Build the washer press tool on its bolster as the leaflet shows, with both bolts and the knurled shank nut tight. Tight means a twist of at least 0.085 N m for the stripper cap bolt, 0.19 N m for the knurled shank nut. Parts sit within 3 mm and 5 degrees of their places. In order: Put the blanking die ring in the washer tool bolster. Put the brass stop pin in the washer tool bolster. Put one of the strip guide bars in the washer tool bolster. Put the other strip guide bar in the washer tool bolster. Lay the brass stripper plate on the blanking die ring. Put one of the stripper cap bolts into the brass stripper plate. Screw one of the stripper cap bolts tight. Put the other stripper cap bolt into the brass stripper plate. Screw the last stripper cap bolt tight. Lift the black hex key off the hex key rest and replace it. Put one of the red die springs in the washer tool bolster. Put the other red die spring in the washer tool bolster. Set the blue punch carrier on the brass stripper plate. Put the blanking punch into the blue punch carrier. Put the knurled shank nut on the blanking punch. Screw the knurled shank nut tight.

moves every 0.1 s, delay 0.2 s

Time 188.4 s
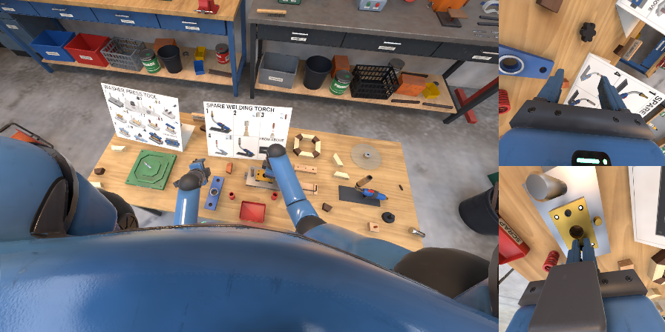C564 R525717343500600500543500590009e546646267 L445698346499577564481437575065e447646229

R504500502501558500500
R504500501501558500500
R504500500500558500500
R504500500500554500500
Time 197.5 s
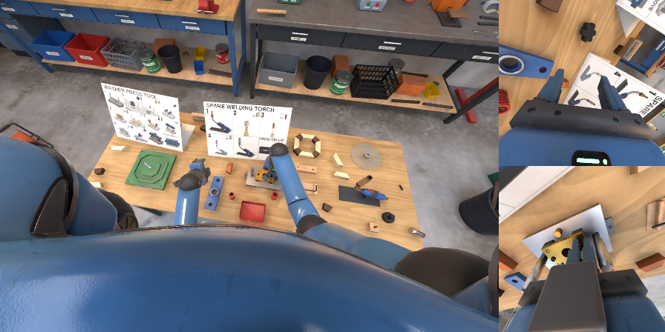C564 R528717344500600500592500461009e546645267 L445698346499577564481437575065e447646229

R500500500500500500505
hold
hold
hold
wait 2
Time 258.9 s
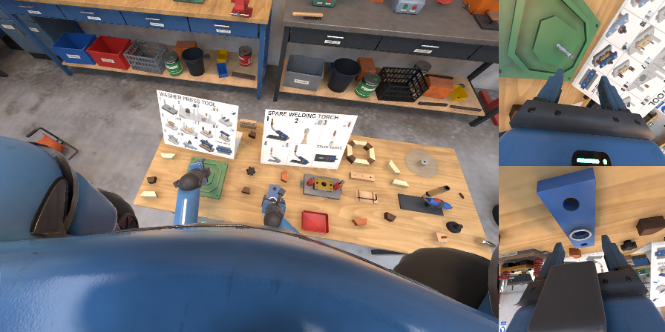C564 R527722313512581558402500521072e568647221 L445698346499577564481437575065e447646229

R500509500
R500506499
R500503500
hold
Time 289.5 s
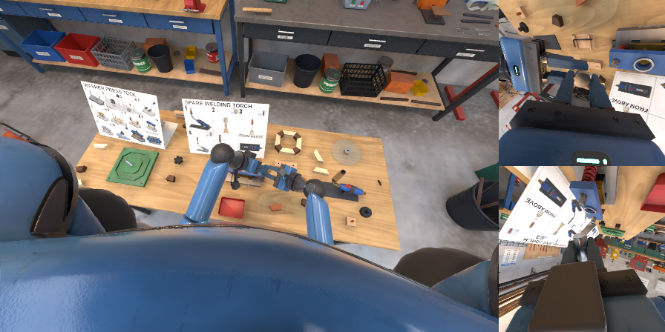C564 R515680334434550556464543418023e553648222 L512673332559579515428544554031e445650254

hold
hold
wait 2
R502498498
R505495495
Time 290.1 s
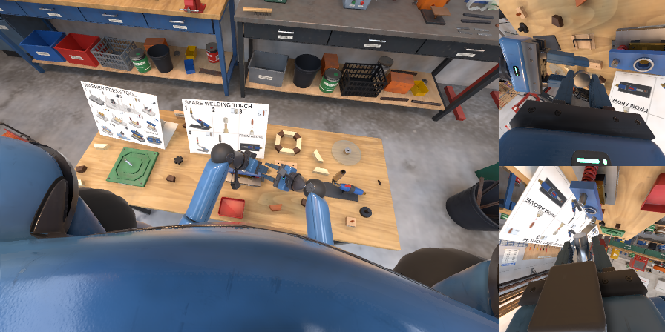C564 R515680334434550556464543418039e553648222 L512673332559579515428544554031e445650254

R510492491
R514490489
R515489487
R515488487
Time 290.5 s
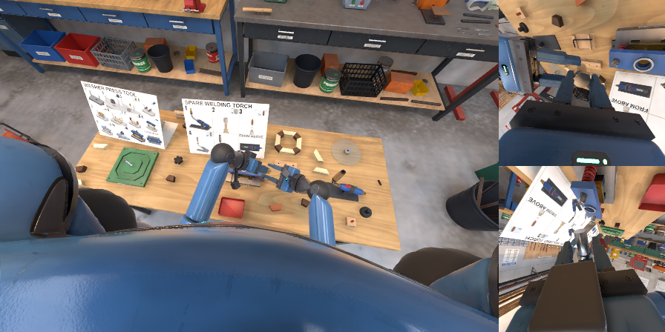C564 R518677331434550556464543418039e552648220 L512673332559579515428544554031e445650254

R516488486
R517487486
R516487487
R514489488
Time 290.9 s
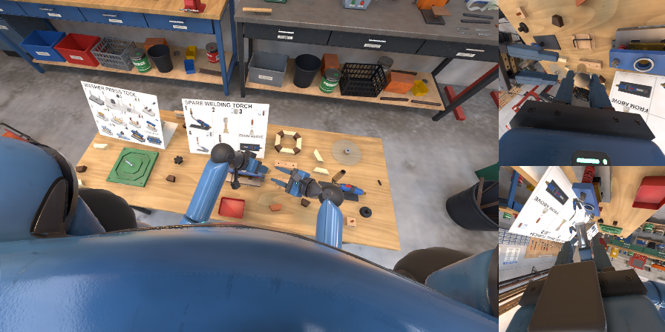C564 R525672325434550556464543418039e549647215 L512673332559579515428544554031e445650254

R510492491
R507495494
hold
hold
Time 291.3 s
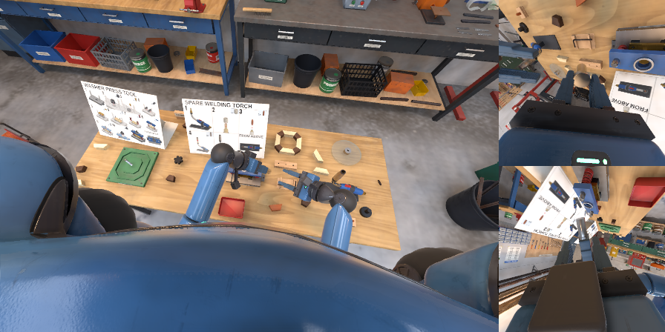C564 R531667321434550556464543418039e544646213 L512673332559579515428544554031e445650254

hold
hold
L497501502499499502500
L494505505497497505500
L489509509494495509500
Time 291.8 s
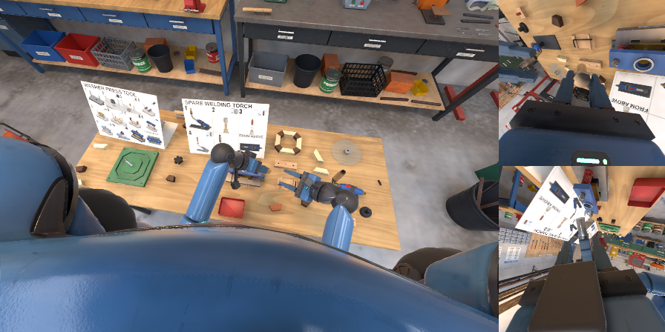C564 R531667320434550556464543417039e544646213 L512673332559579515428544554031e445650254

L484513513492493513500
L481516517491491516500
L479518519491490518500
L479517518492490519500
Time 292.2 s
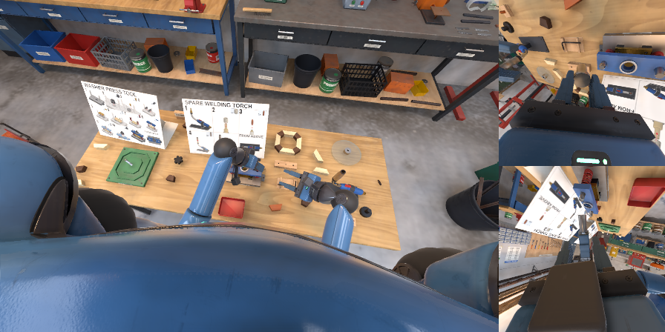C564 R531667320434550556464543418039e544646213 L507677336547588512419537545031e448650260

L480515516493490518500
L482514515494490517500
L483512514495491515500
L487508510497494511500
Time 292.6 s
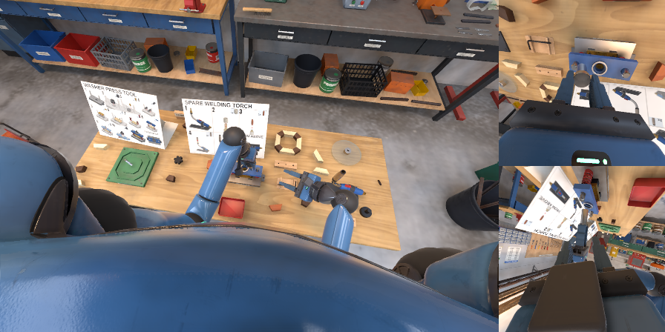C564 R531667320434550556464543418039e544646213 L497686345516599504404514526031e455648274

L492504506498496507500
L497501503
R500499499
hold
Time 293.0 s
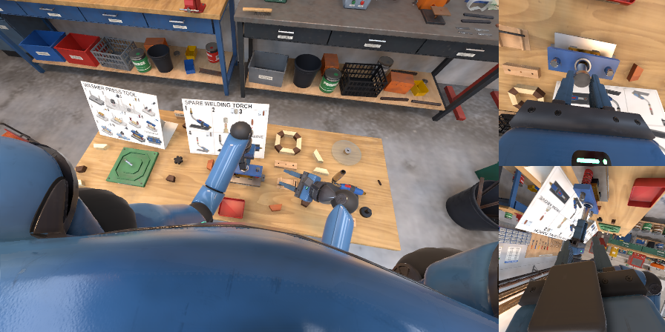C564 R531667320434550556464543418039e544646213 L492690348501600500402501517031e457647278

hold
hold
L500500499
L500502499500500501500
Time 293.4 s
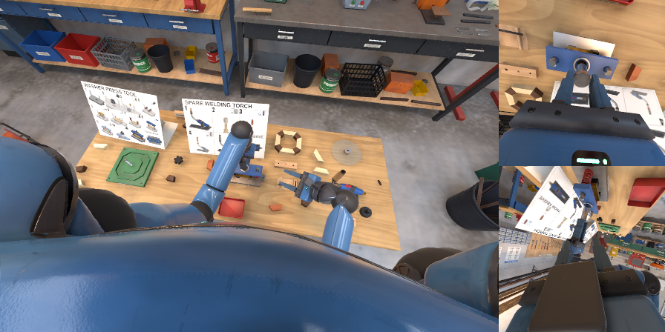C564 R531667320434550556464543418039e544646213 L492690349501600500401501517031e457647279

L500504499
L500504499
L500503499
L500503500
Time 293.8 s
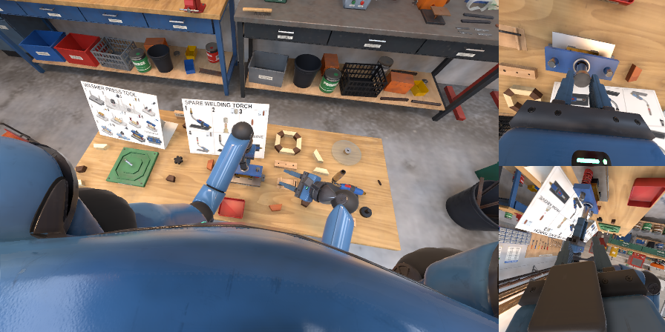C564 R531667320434550556464543417039e544646213 L492691349500600500401500517031e457647278

L500504500
L500504500
L500504500
L500504500
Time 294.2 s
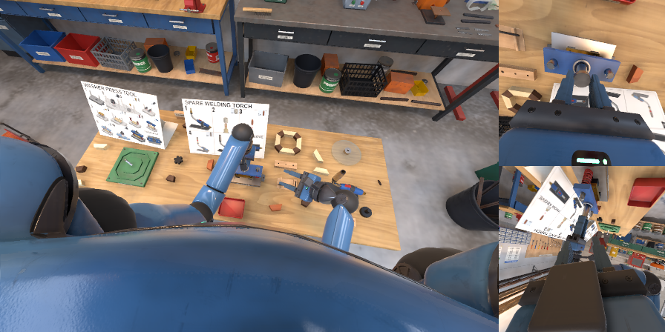C564 R531667320434550556464543418039e544646213 L492693349500600500401500517031e457647278

L500504500
L500504500
L500505499
L500505499
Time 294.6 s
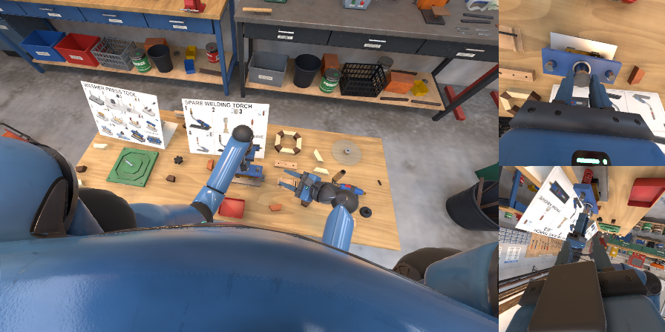C564 R531667320434550556464543418039e544646213 L492696349500600500401500517031e457647278

L500504500
L500504500
L500504500
L500504499
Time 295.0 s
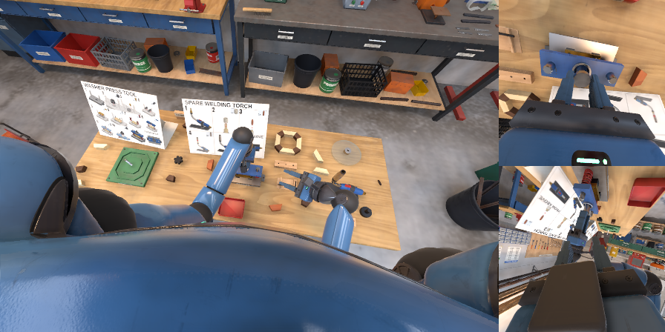C564 R531667320434550556464543418039e544646213 L492699349500600500401500517031e457647277

L500504500
L500504500
L500504500
L500504499
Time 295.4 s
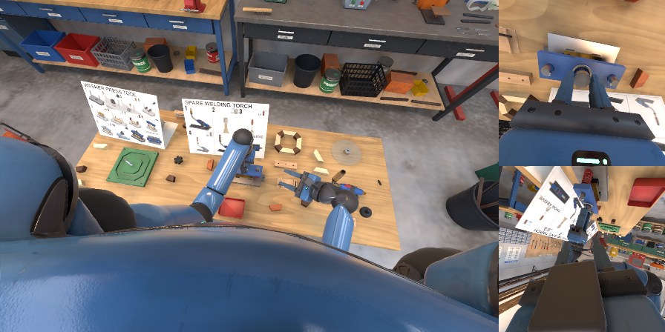C564 R531667320434550556464543418039e544646213 L492701349500600500401500517031e457647277

L500504499
L500504500
L500505500
L500504500
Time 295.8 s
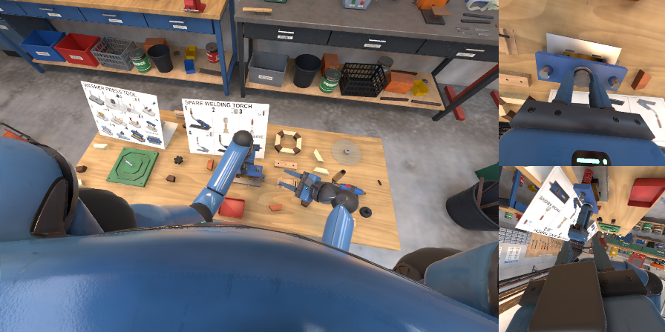C564 R531667320434550556464543418039e544646213 L492703348500600500401500517031e457647277

L500504500
L500503500
hold
hold
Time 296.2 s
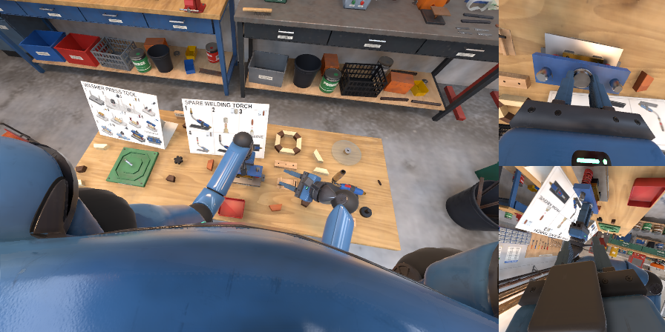C564 R531667320434550556464543418039e544646213 L492706348500600500401500517031e457647277

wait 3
L501499500
hold
hold
L500498500500500500514
L500499500500500500508
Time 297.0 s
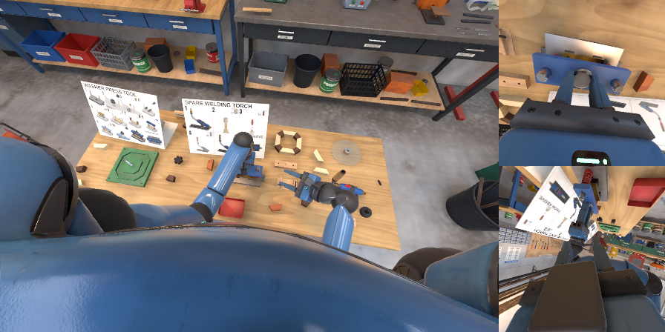C564 R531667320434550556464543418039e544646213 L493706349500600500401500517031e457647277

hold
hold
hold
R500500500
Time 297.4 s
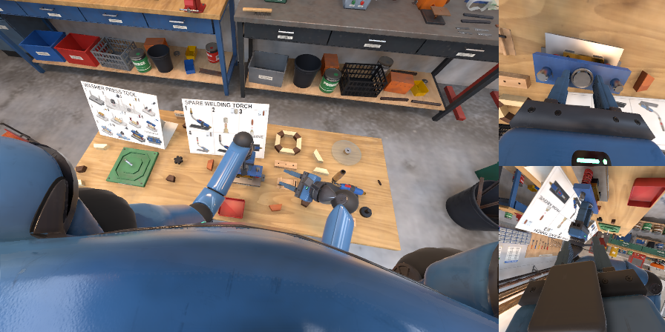C564 R531667320434550556464543418039e544646213 L493705349500600500401500517039e457647277

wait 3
R500494500500500500537 L499494500500499500500
R501487500 L498489500501498500500
R504483499500499499500 L493485499504494499500
R508482498500498497500 L487481499508488498500
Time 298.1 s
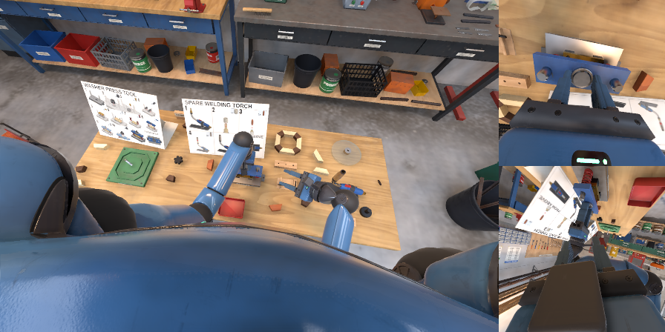C564 R532665320434550556464543418039e544646213 L492704349500600500401500516039e457647277

R516487497500497494500 L480479500512480496500
R525495495500496491500 L473478500515474494500
R535507493500494487500 L468478499517471491500
R545517491500492484500 L467478499518469489500
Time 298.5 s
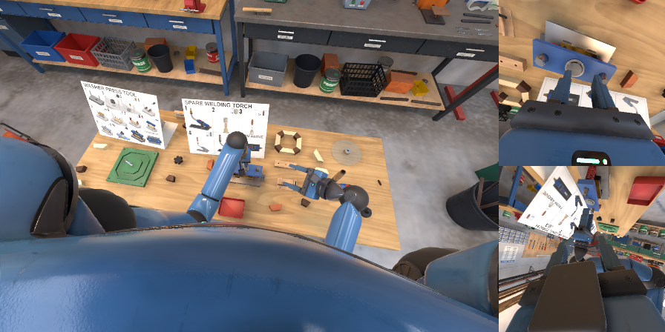C564 R537659319436555553470546416074e543647218 L485695349503599515400504493039e450650266

R549523490499491482500 L468480499518471488500
R551525491499490482500 L469480500517473486500
R549523491498490483500 L468479499516473484500
R546521491498490484500 L466479499515472483500
